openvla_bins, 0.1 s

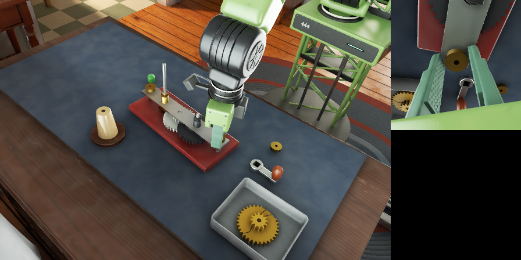R 53 22 722, -5 68 73, 30 -68 66, 33. Camera 606, 5 -69 -73

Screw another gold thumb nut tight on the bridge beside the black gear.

128 128 128 130 106 105 81
